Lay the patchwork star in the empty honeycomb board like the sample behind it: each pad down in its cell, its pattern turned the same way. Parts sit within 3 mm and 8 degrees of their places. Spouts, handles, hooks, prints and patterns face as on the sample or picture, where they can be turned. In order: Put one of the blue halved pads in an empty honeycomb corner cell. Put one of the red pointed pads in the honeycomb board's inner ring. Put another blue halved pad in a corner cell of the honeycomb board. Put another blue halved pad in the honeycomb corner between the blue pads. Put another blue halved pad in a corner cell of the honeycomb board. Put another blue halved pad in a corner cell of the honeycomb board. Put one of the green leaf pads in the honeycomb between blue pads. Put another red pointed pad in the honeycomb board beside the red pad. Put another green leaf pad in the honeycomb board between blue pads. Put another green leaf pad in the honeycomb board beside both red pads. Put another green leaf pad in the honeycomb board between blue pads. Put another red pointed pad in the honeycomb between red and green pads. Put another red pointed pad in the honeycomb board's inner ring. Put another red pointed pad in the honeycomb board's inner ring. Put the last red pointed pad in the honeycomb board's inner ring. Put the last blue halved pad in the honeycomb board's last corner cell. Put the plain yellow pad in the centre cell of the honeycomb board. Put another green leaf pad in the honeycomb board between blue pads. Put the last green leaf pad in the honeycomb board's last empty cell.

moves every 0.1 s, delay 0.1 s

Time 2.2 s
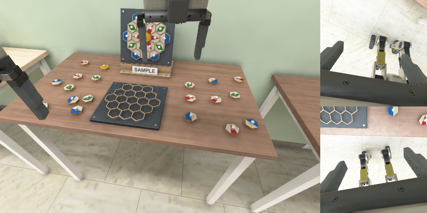C544 R507543335500600500599500510110e572499306 L434551295500600500599500511110e388485241

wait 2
L498500500500499500500
L494500499500498500500
L490500498501496500500e497502491
L487500497501495500500e496502488
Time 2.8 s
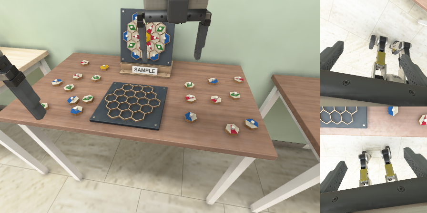C544 R507543335500600500599500510110e572499305 L432551295500600500599500513110e387486240

L485500496501494501500e495504487
L483501495502493500500e494506484
L481502495502492499500e492509482
L480503493501491499500e492511481
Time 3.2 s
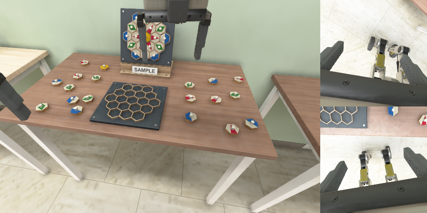C544 R507543335500600500599500510110e572499305 L425551293500600503597499523110e385488233

L480505491501491499500e492513481
L481506491501491499500e490516480
L483508490501491498500e491518481
L485511490500491496500e491521482
